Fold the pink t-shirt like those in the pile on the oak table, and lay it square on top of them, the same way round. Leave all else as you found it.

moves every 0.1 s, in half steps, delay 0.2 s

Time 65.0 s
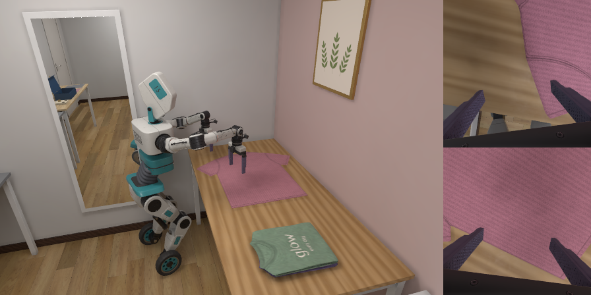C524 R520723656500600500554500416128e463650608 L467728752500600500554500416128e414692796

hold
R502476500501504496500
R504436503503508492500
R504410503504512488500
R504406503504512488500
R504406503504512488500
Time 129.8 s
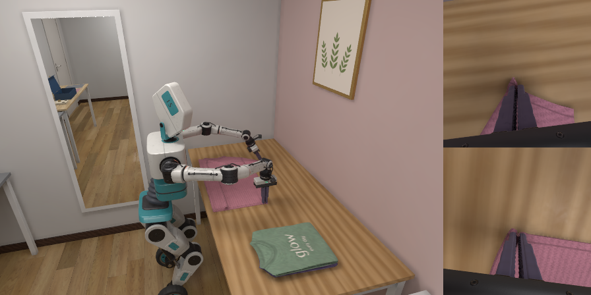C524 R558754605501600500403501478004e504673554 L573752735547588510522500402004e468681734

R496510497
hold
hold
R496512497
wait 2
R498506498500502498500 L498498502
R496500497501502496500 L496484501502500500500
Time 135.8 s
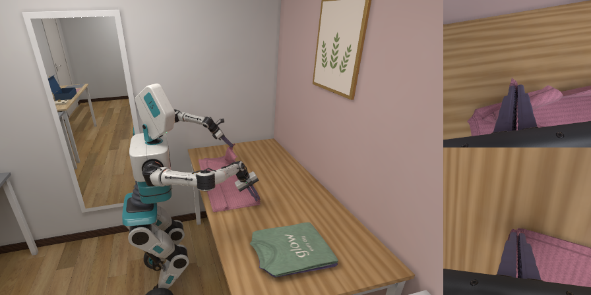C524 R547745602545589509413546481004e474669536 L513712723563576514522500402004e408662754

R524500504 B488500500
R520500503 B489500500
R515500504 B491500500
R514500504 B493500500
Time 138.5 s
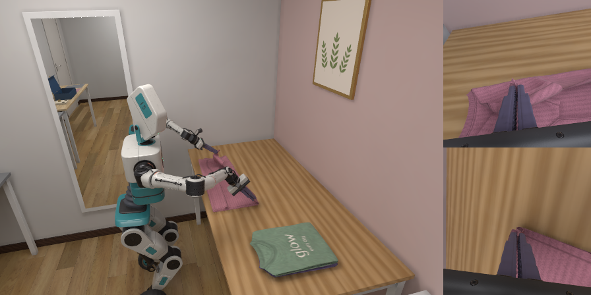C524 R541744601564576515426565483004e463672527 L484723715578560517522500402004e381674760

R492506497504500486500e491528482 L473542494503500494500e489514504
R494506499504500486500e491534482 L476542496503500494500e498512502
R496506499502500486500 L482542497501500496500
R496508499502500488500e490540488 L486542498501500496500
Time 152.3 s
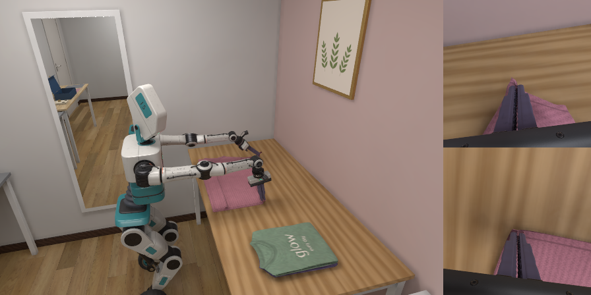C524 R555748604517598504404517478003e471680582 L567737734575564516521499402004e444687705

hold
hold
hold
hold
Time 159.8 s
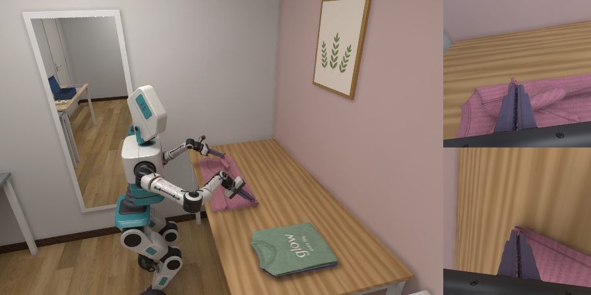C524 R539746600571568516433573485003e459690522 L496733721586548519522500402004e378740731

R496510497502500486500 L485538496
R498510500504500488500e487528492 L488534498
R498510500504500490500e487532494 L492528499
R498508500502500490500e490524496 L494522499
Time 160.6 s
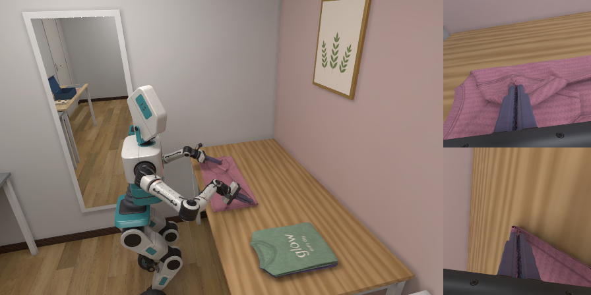C524 R538749600580557518444582487003e455698519 L492744720586547519522500402004e368742728

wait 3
R504494501500500500513 L500500500500500500513
R508490501500500500526e500506502 L500500500500500500525
R510486502e499510504
R508488501500500500530e499508504 L500500500500500500538
R508486503e501504504
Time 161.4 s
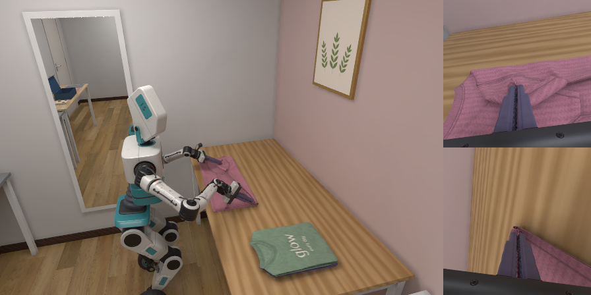C524 R539748600580558518444582487023e455699520 L492744720586547519522500402004e368742728

R508488503500500500513e501506504 L500500500500500500540
R510488504e501508504 L500500500500500500540
R508488501e499510504 L500500500500500500540
R506492501e500504502 L500500500500500500540
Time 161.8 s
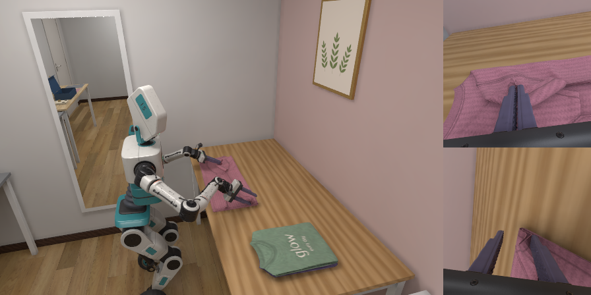C524 R541745601580558518444582487055e456700521 L492744720586547519522500402004e368742728

L500500500500500500522
hold
hold
hold
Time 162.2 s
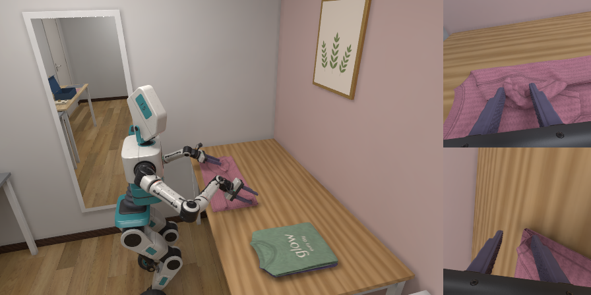C524 R542743601580558518444582487055e456701521 L492744720586547519522500402054e368742728

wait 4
R492498497500500502500 L498492500500500502500
R485498494499500504500 L494486499499500504500
R481496493497500504500 L492480499499500506500
R479494495497498504500 L494480497499500506500
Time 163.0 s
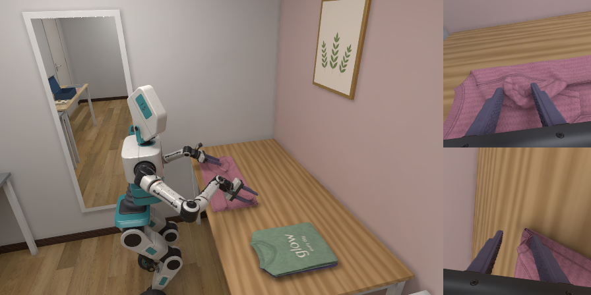C524 R541743601579558518443581487055e455700520 L492743720586548519522500402054e369742729

R477492492497498506500 L496480499499500506500
R477492494497500508500 L496482499499500508500
R478490497497500508500 L496484499499500508500
R480488497497498506500 L498488500498498510497
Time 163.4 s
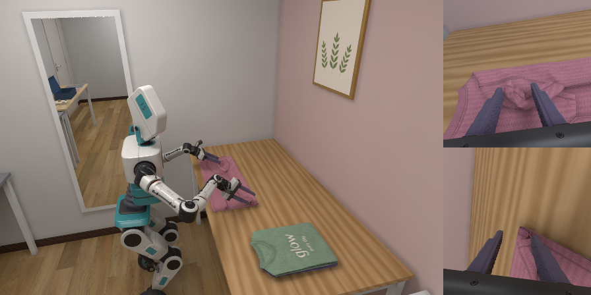C524 R536742599577562517440579485055e454699518 L490739720583552519522500402054e373740731

R484488497497498508500 L498494500496494515500
R488488502496498510500 L500500500491492521500
R491488505492494515500 L504504503490490525500
R491488507486488522500 L506504503490488527495
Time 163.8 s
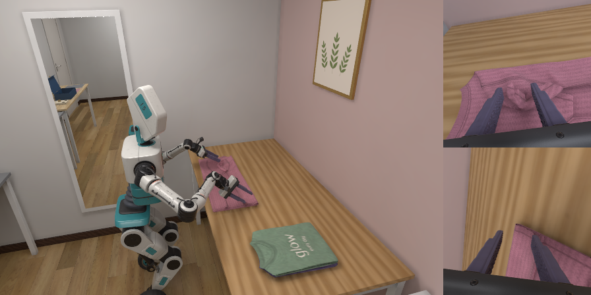C524 R532739598573566517436575482055e454696518 L490737720578560519525500403053e382738732

R491486507486484524500 L510502504490488527500
R491484509486484526503e523466522 L514502504490488527497
R491482509486486526500 L517502505490488527500
R492482509486484524500 L519502505490490527500
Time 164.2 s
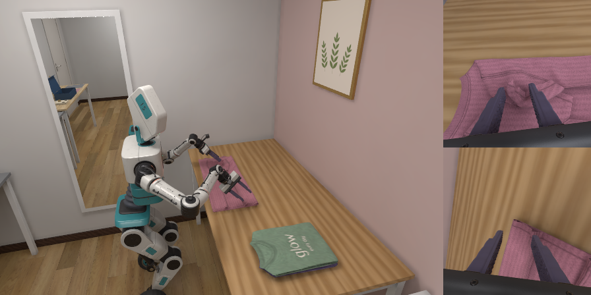C524 R530737600560578516428562470055e459690522 L491737721563575520533498406043e399734730

R494482509486484524500 L521502505490490525500
R496480510486486524500 L524502504490490523496
R498480510486488522500 L525502506493490521500
R499480508487488518500 L525502506493490519500
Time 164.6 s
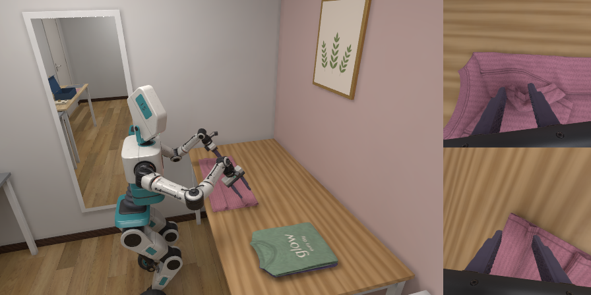C524 R528732602543589513422544455058e464685530 L496738722545588518541498409039e413727726

R500480510489488518500 L526500504493492517500
R502482511489490517503 L526500504493492517496
R505484509492490515500 L523502506494492515500
R503484509492492513500 L520502503496494512500
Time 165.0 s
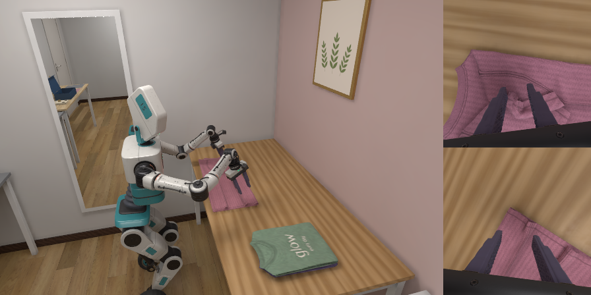C524 R528728604528596508421527444058e469680539 L501738723530594515548499412035e424719722

L512500502499498506500
L504498501500500502500
R502500498500500500500
R502500500
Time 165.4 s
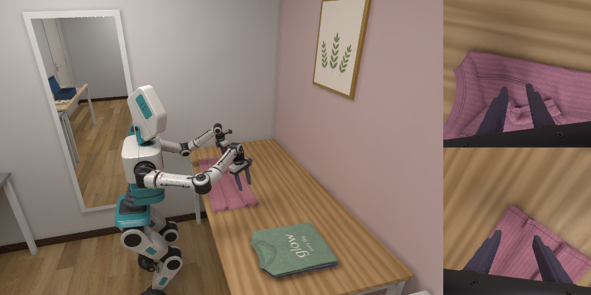C524 R529725605520598504422519440061e470678545 L505738723522597513551501414035e428715720

hold
hold
hold
L508510503498502500500
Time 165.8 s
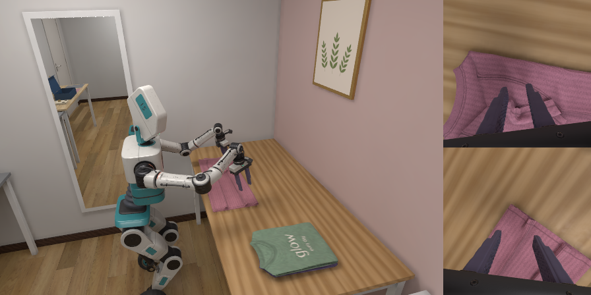C524 R529725605520598505423519440061e470678545 L505738723522597513551500414035e428715720

L513518506498506502500
L511520506497508504500
L510516504497508504497
L506516503497506504500
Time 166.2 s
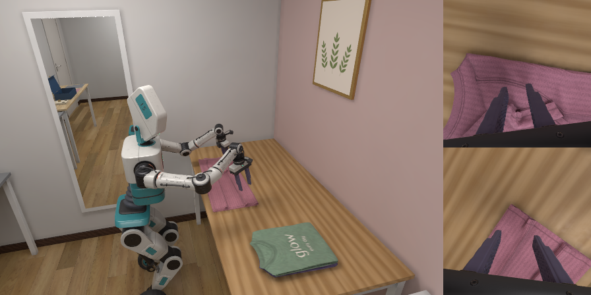C524 R529725605520598505423519440061e470678545 L507741724521597511547500412035e428714720

L504518503500506502500
L502518500500506502500
L498518500500504502500
L492516497
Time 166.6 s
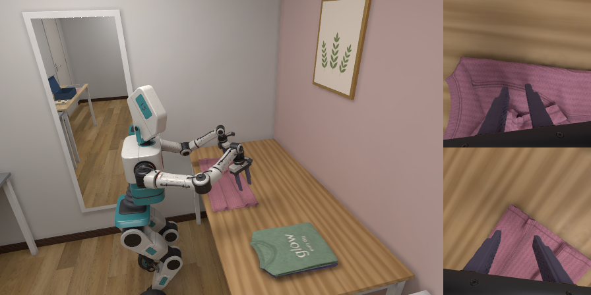C524 R529725605520598505423519440061e470678545 L508745725519598509543500410032e428714720

L486516496500502500500
L485512494
L483508493
L481502493
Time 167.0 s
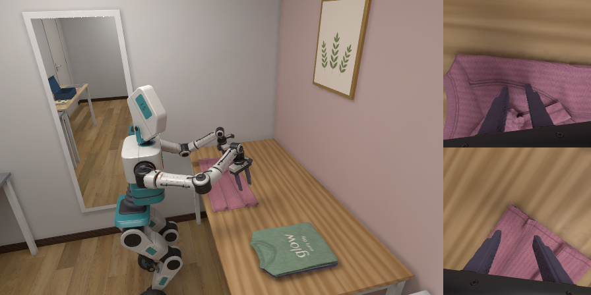C524 R529725605520598505423519440061e470678545 L505748724519598509542500409032e426717721

L479500493
L477500492e484510514
L475500492e481506519
L471500491e478504521
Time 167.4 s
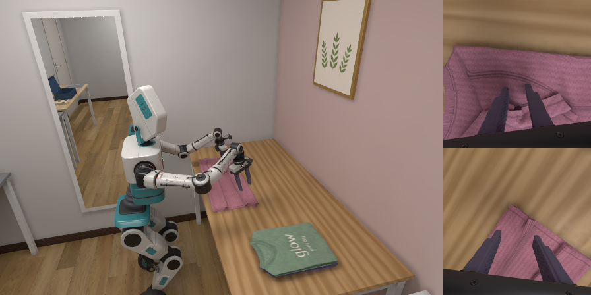C524 R529726605520598505423519440061e470678545 L501749722519598509542500409032e423720722

L471500491e478502525
L469500491e477500529
L469500491e475498528
L469500491e475494528
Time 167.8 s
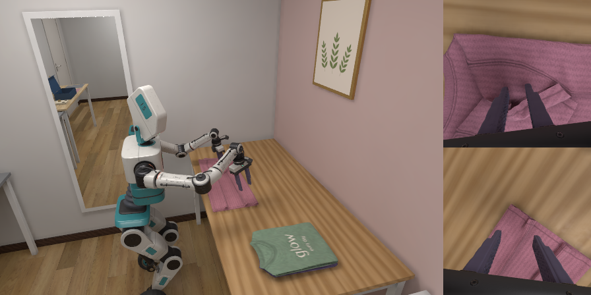C524 R529726605520598505423519440061e470678545 L494749720519598509542500409032e418721728

L469500491e475492528
L469500491e477492529
L469500491e477490527
L469500491e477488527
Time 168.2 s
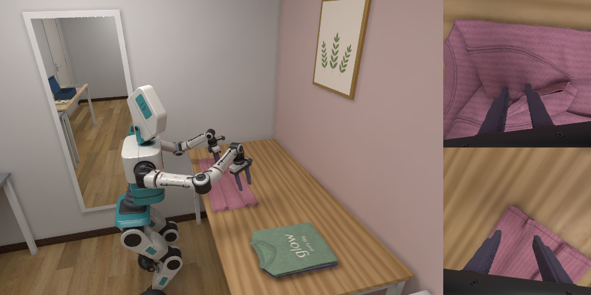C524 R529726605520598505423519440061e470678545 L488748718519598509542500409032e413719734

L471500489e477486527
L471500489e479484527
L469498491e477482527
L469500491e478482525
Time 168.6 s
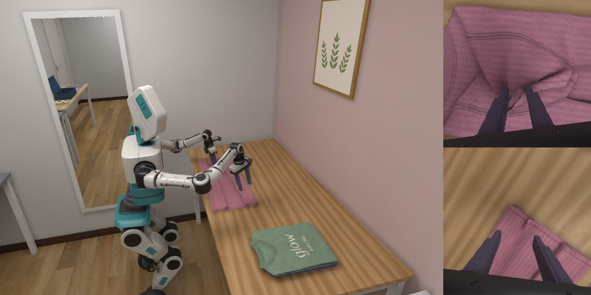C524 R529726605520598505423519440061e470678545 L481749716519598509542500409032e408716740

L469500491e478480525
L469500491e478480525
L469498491e480478523
L471500489e480478521
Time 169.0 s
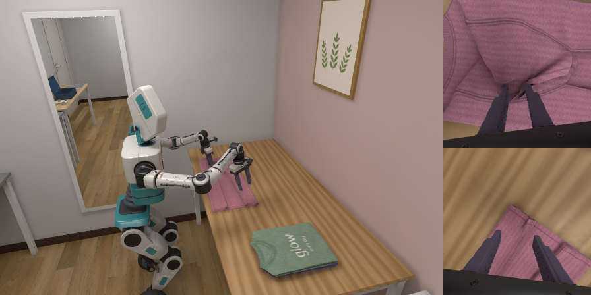C524 R529726605520598505423519440061e470678545 L474749714519598509542500409032e403712745

L471500491e480476521
L473500494e481478519
L477500494e484484514
L479500495
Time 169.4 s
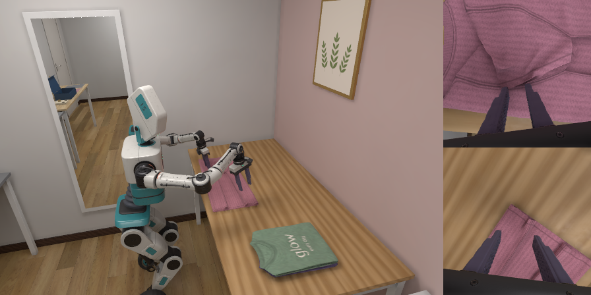C524 R529726605520598505423519440061e470678545 L468748712519598509542500409032e399707749

L480498497
L482492499
L484484499e492480511
L484476499e494470513
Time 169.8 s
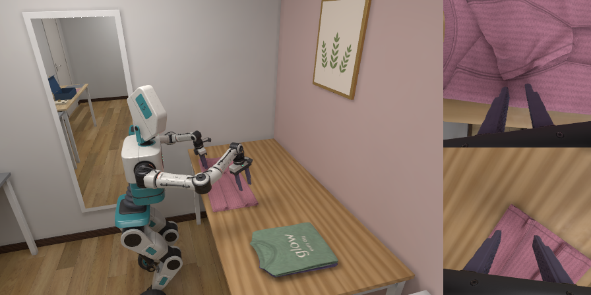C524 R529725605520598505423519440061e470678545 L463748711519598509542500409032e396706751

L486468502e496472512
L488464502e498472510
L489466502e498468510
L494478501
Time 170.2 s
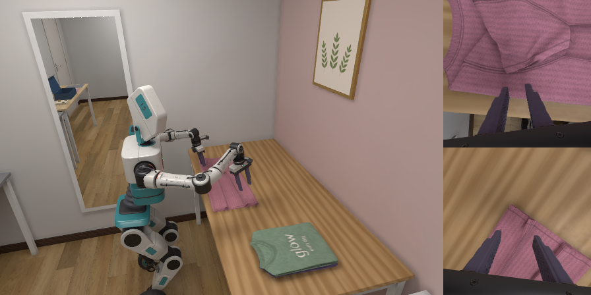C524 R529726605520598504423519440061e470678545 L460741712519598509542500409032e395699754

hold
hold
hold
R499504480499498504496 L495502521497504504503
R498510459496496510492 L491502543496508510508
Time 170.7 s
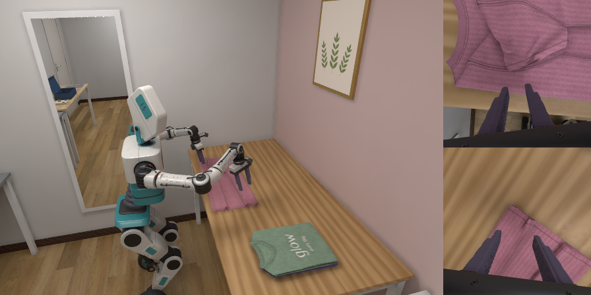C524 R529725605520598505423519440061e470678545 L460738712519598509542500409032e395697754

R499512445496494514500 L488502561496512514500
R500514439496492514488e493496479 L487504569496516515512e481492505
R501514433496494515500 L486504575496518515500e468484511
R501512433496494515500 L486502573496516514503
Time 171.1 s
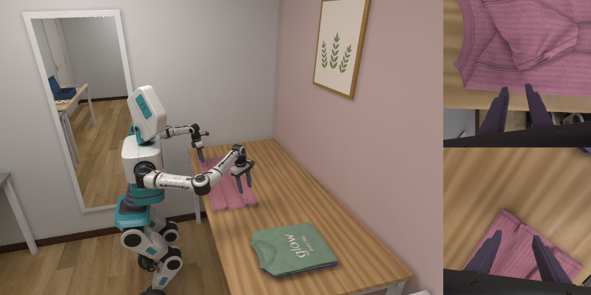C524 R529727596513599503424512436049e469678541 L457739722512599505535500406044e388695757

R499512443496494514500 L488500565496514512500
R499512453498496512500 L490502551496512512500
R500506474 L493500529
R499502492498498502497
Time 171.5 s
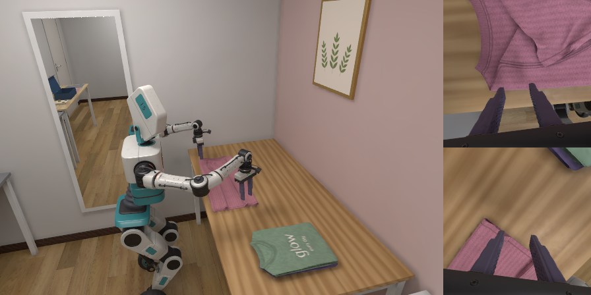C524 R529730583502600501426502433049e468678538 L455739736502600500524499403047e384692758

L500500502
hold
R502500500
hold
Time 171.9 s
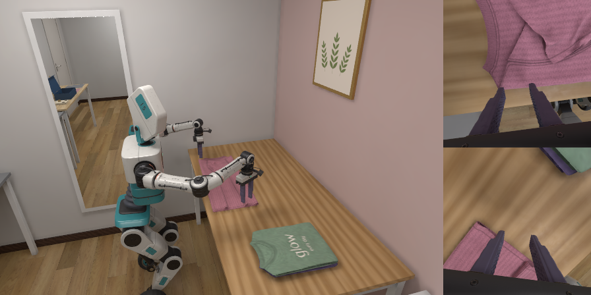C524 R528731581500600500427500432049e468678538 L454739739500600500522499403047e384692758

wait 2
L498500500
L496500499 B502500500
L492500499 B504500500
R500500500 L490500496 B506500500
